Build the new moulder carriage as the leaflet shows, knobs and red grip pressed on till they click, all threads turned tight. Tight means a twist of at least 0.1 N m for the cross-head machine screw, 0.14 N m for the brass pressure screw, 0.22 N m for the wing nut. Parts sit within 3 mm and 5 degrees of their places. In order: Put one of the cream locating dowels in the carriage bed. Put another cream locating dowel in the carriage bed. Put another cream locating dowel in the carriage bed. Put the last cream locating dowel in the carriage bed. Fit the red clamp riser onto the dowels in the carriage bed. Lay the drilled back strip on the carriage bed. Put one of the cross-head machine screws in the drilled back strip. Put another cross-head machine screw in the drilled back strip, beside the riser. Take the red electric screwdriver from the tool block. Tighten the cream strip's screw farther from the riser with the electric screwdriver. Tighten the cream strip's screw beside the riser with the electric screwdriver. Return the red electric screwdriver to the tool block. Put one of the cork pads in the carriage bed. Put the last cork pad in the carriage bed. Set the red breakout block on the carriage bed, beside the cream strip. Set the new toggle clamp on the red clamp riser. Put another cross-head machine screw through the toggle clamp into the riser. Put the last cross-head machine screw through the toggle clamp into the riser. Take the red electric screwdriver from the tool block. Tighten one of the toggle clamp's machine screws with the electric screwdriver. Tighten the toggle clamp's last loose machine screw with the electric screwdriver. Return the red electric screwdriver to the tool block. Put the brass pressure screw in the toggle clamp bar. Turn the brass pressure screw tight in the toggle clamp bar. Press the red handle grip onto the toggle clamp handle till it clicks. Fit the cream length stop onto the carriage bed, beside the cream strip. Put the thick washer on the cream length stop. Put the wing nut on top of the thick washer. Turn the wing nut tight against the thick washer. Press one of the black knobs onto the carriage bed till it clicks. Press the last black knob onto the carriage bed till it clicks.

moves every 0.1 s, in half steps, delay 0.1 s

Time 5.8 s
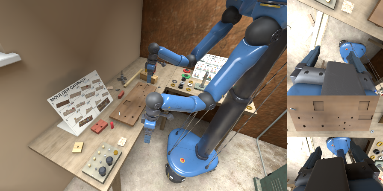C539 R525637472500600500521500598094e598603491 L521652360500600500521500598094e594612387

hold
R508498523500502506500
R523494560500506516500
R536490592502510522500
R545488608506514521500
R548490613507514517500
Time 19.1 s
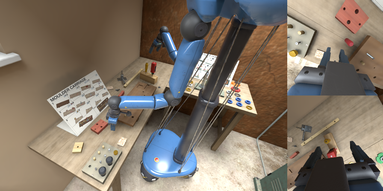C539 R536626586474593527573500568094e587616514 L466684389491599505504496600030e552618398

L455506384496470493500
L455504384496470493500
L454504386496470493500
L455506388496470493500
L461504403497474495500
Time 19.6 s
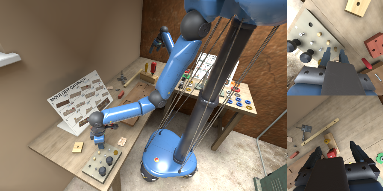C539 R536626586474593527573500568094e587616514 L454686358497600502476498597030e530614388

L471500423498480496500
L486500458496490497500
L496498488497496499500
L501498502
hold
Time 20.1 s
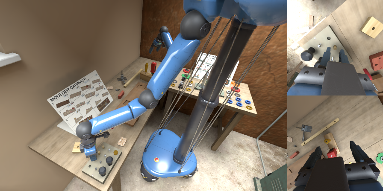C539 R536626586474593528573500568094e587616514 L449687344500600500464500593030e517607379

hold
hold
L499518498
L500536500
L500540500500502500500
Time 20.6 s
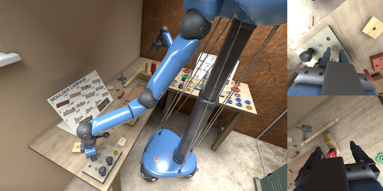C539 R536626586474593527573500568094e587616514 L449690344500600500464500593030e517607379

L499534498
L502520499
L500504500499500503500
hold
L500498500500500500470
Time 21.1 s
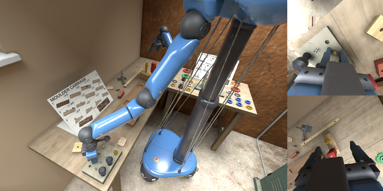C539 R536626586474593527573500568094e587616514 L449696344499600500464500593030e514605377

hold
L500500500
hold
hold
hold
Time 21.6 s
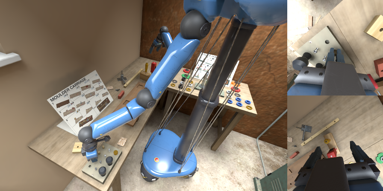C539 R536626586474593527573500568094e587616514 L449696344500600500464500593011e514605377

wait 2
L500480500
L501456502
L506438513500504500500
L512432530500510500500
L526450561500518500500
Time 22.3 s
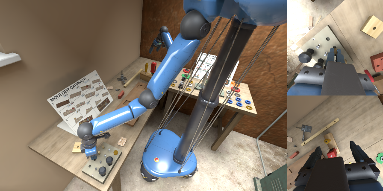C539 R536626586474593528573500568094e587616514 L449687345499600500466500594010e519608380

L538476590501526497500
L547494608501530497500
L549502616500532500500
L551504620500532500500
L550504618502532499500
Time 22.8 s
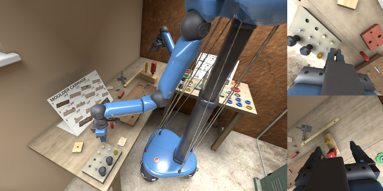C539 R536626586474593528573500568094e587616514 L459680369499600499489501599010e536615392

L550504618502532499500
L550504618502532499500
L550504618502532499500
L550506618502532499500
L550506618502532499500
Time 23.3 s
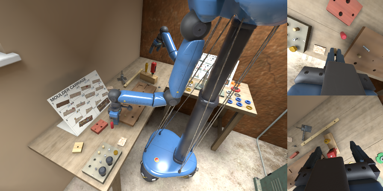C539 R536626586474593528573500568094e587616514 L473680402499600499519501598010e553618398

L550504618502532499500
L548502619502532499500
L550504618502532499500
L550504618502534499500
L550504618502532499500
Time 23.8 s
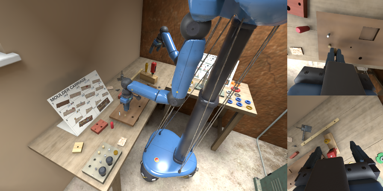C539 R536626586474593528573500568094e587616514 L486681434499600499548501588010e557618397

L550504618504532498500
L550504618501532497500
L550502618501532497500
L551502620502532499500
L551502620502532499500
